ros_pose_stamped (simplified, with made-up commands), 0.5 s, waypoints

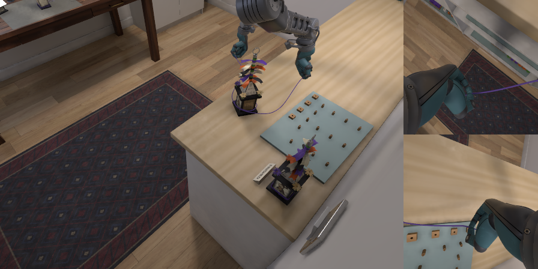R 310 -9 906, 70 -19 -69, -50 56 -66, 0, tips 18 39 106, 20 49 107, 7 45 63, -11 43 56. L -137 36 771, -20 -72 -67, -17 -65 74, 0, tips 17 -39 105, 20 -48 107, 7 -45 63, -10 -43 56. Base. Camera 608 -936 1612, -44 44 -79, 70 72 1
right_pose: {position: {x: 0.3099, y: -0.0089, z: 0.9057}, orientation: {x: -0.390, y: 0.831, z: -0.255, w: 0.302}}
right_gripper: {position: 0.0000}
right_thumb: {thumb_x: 0.0180, thumb_y: 0.0391, thumb_z: 0.1059}
right_index: {index_x: 0.0195, index_y: 0.0489, index_z: 0.1073}
right_middle: {middle_x: 0.0068, middle_y: 0.0449, middle_z: 0.0631}
right_ring: {ring_x: -0.0108, ring_y: 0.0427, ring_z: 0.0557}
left_pose: {position: {x: -0.1365, y: 0.0361, z: 0.7706}, orientation: {x: 0.906, y: -0.119, z: -0.059, w: 0.403}}
left_gripper: {position: 0.0000}
left_thumb: {thumb_x: 0.0169, thumb_y: -0.0389, thumb_z: 0.1054}
left_index: {index_x: 0.0198, index_y: -0.0482, index_z: 0.1065}
left_middle: {middle_x: 0.0067, middle_y: -0.0446, middle_z: 0.0627}
left_ring: {ring_x: -0.0101, ring_y: -0.0430, ring_z: 0.0559}
base: {forward: 0.0000, left: 0.0000, turn_left: 0.000}

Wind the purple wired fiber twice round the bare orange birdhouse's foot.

right_pose: {position: {x: 0.2343, y: 0.0084, z: 0.8936}, orientation: {x: -0.431, y: 0.831, z: -0.225, w: 0.270}}
right_thumb: {thumb_x: 0.0189, thumb_y: 0.0470, thumb_z: 0.1018}
right_index: {index_x: 0.0215, index_y: 0.0409, index_z: 0.1013}
right_middle: {middle_x: 0.0068, middle_y: 0.0450, middle_z: 0.0631}
left_pose: {position: {x: -0.1275, y: 0.0475, z: 0.7724}, orientation: {x: 0.908, y: -0.130, z: -0.058, w: 0.395}}
left_thumb: {thumb_x: 0.0183, thumb_y: -0.0465, thumb_z: 0.1013}
left_index: {index_x: 0.0212, index_y: -0.0412, index_z: 0.1020}
left_ring: {ring_x: -0.0101, ring_y: -0.0431, ring_z: 0.0559}
base: {forward: 0.0000, left: -0.0001, turn_left: 0.000}
